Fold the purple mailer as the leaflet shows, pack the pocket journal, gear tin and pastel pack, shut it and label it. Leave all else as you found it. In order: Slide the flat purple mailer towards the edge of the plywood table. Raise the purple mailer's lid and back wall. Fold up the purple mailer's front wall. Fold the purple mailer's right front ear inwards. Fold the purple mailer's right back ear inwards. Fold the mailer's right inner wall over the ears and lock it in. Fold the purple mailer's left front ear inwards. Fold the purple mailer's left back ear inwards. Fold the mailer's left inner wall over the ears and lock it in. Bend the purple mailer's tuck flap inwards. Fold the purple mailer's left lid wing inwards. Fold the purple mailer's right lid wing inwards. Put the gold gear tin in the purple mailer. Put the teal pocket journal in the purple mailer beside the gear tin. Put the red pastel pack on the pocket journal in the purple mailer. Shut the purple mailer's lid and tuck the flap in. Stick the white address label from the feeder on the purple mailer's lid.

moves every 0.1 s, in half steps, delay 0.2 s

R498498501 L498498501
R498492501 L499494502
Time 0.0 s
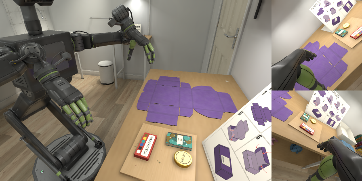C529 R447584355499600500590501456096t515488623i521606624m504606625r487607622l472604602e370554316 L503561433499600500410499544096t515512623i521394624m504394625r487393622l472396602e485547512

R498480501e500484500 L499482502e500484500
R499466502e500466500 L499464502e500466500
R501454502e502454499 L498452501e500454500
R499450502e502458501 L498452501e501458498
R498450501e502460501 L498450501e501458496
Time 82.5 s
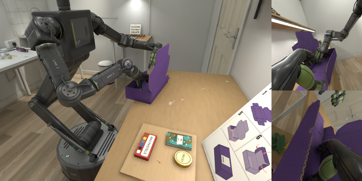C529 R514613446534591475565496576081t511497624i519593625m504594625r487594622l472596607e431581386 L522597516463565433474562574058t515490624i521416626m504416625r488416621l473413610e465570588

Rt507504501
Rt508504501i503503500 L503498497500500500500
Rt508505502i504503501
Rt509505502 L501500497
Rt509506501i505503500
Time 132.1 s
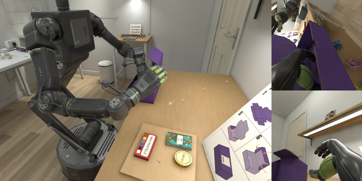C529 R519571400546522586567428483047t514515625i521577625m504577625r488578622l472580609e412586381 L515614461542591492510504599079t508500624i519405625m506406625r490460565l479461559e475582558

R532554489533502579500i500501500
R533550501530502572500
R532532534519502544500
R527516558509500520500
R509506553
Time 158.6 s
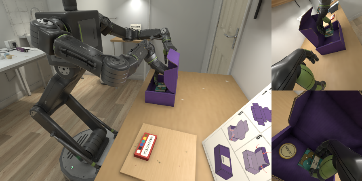C529 R534604442498600499596501473046t515517624i521578625m503578625r487578621l472575609e478557379 L553591510504598480480521596063t515492624i523414625m506414625r490460567l479461560e482555573

R498522496
Rt503514498l500499500
hold
hold
R499498498500500500500
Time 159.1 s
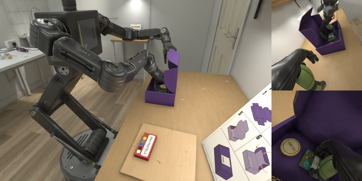C529 R534611442499600500596501473046t514517624i521578625m503578625r487578621l472574609e477559379 L553591510504598479480521596063t515492624i523414625m506414625r490460567l479461560e482555573

hold
hold
hold
hold
R497498499500500500500
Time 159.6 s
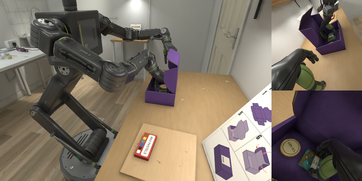C529 R535611442498600500596502473046t515517624i521578625m503578625r487578621l472574609e477559379 L553591510504598479480521596063t515492624i523414625m506414625r490460567l479461560e482555573

hold
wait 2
R497500499t500513498
R497506497499500498500t500505500i500499501m501500500r500503501l500503501
R495512498498500496500t500493500i500507500m501507500r500509501l500514500
R494514496t500486500i500511500m500511500r500512500l500516499
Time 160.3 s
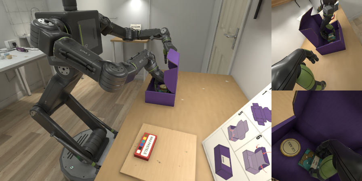C529 R534611442498600501596502473046t515517624i521578625m504578625r487578621l472574609e477559379 L553591510504598479480521596063t515492624i523414625m506414625r490460567l479461560e482555573

Rt500484500i500510500m500510500l501510499
Rt500482500
R495512498t499484500l500502499
Rt499492500
Rt500499500
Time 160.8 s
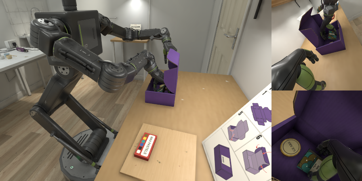C529 R534613442499600500596501473074t515501624i521590626m504590626r487590621l473590609e477560379 L553591510504598479480521596063t515492624i523414625m506414625r490460567l479461560e482555573

Rt500505501
R497494499t500507501
R497488499t500505500
R499472498
R497434499
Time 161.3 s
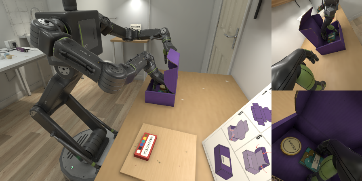C529 R534612442500600500596500473073t515502625i521590626m504590626r487590621l473589609e477560379 L553591510504598479480521596063t515492624i523414625m506414625r490460567l479461560e482555573

R487408501
R458412504e512462493
R427430507500502500500r500501500l499504499e507472491
R403448501e499488487
R395464481e491480469
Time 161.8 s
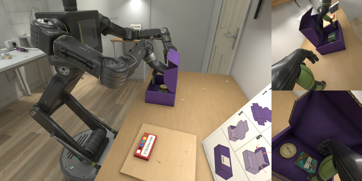C529 R528594443500600500596500473072t515504624i521590626m504590626r487590621l473589609e479552376 L553591510504598479480521596063t515492624i523414625m506414625r490460567l479461560e482555573

R417482431e468474429
R443496389499502503500t500499500e440484397
R455504371e415488384
R459504370501502502500e397484387
R465506369501502502500e380478394
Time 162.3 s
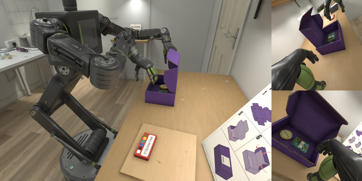C529 R507587426500600499596500472072t515503624i521590626m504590626r487591621l473592608e466548355 L553591510504598479480521596063t515492624i523414625m506414625r490460567l479461560e482555573

R477508371501502502500e372474410
R495510368500504500500e373472429
R510514368500506500500e385472448
R516516366500506500500
R517516365500506500500
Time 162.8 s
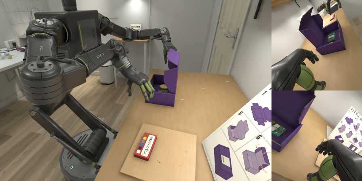C529 R502590390500600500595500470072t515503624i521590626m504590626r487591621l473592608e433541332 L553591510504598479480521596063t515492624i523414625m506414625r490460567l479461560e482555573

R518516367500508500500
R515520379
R511538407499504498500
R507548439499504498500
R504530472
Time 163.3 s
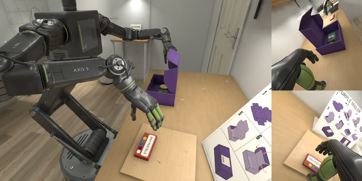C529 R507596355499600500594501465072t515503624i521590626m504590626r487591621l472592608e416537329 L553591510504598480480521596063t515492624i523414625m506414625r490460567l479461560e482555573

R500508494
hold
hold
R497522503t500502500i500501500r500499500
R498546505t500506501i500499500m500498500r500495500l500496501
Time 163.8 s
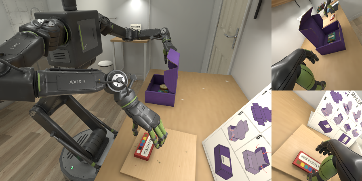C529 R508602349500600500593500463072t515503624i521590626m504590626r487591621l472592608e416538329 L553591510504598480480521596063t515492624i523414625m506414625r490460567l479461560e482555573

R498544505499498498500t500505500i500497500m500495500
R498524501t500504500l500496501
R498510501i500497500
Ri500497500
Rt500503500i500499500m500499500
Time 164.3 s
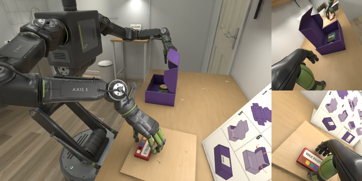C529 R507611350500600500593500464063t515508625i521588626m504586626r487586621l474584611e417541329 L553591510504598480480521596063t515492624i523414625m506414625r490460567l479461560e482555573

R498498501t500504500i500497500m500495500r500495500l499503499
Rt500511500i500490500m500488500r500488500l499495498
Rt500511500i500490500m500488500r500488500
Rt500511500i500489500m500488500r500488500l499496498
Rt500501499i500500499m500499499r501500500l499496499
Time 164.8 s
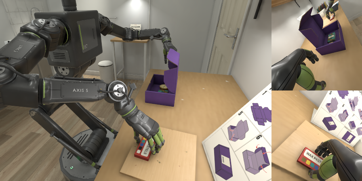C529 R507611350500600499593500464047t515516625i521578626m504577626r487576621l473578610e417541329 L553591510504598480480521596063t515492624i523414625m506414625r490460567l479461560e482555573

Rt500507498i500499499m500499498r501500500
Rt500514497i500498499m500499498r500499500
Rt500514498i500495499m500497499r500499500
Ri500493499m500494499l500499500
Rr500498499
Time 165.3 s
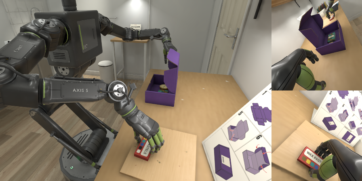C529 R507611350500600499593500464046t516517624i521578625m504577625r487576622l472575609e417541329 L553591510504598480480521596063t515492624i523414625m506414625r490460567l479461560e482555573

Rl500499500
R498482501t499513498
R498462501
R498442501e494476496
R497434499
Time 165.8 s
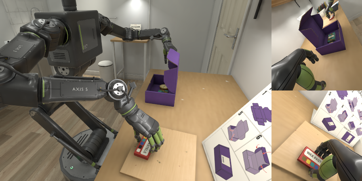C529 R507607350500600499593500464045t516516624i521577625m504576625r487576621l472574609e416540329 L553591510504598480480521596063t515492624i523414625m506414625r490460567l479461560e482555573

R497456499
R498486501
hold
hold
R497468525
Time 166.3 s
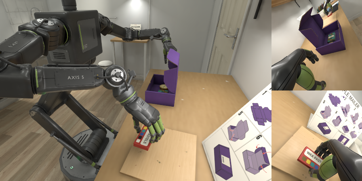C529 R507599350500600499593500464045t515516624i521577625m504577625r487576621l472574609e415536329 L553591510504598480480521596063t515492624i523414625m506414625r490460567l479461560e482555573

R494442554500498500500
R494454589500496500500
R492482616500494500500
R492494627500494500500e573522515
R492496627500496500500e587522522
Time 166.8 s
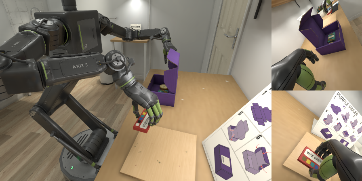C529 R506590368500600499594499467045t515516624i521577625m504577625r487576621l472574609e422537329 L553591510504598480480521596063t515492624i523414625m506414625r490460567l479461560e482555573

R491494625500496500500e599524535
R493496624501494502500e603528544
R502494625500494500500e612530560
R513494625500496500500e617528577
R526494619e613518589
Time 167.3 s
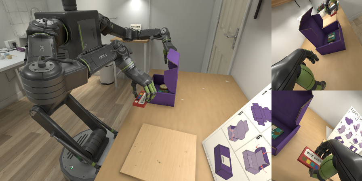C529 R505590403500600500596500471045t515516624i521577625m504577625r487576621l472574609e449545340 L553591510504598480480521596063t515492624i523414625m506414625r490460567l479461560e482555573

R536494617500498500500e602514600
R538494618e590512608
R541496615e577504607
R555500590500498500500
R571504557
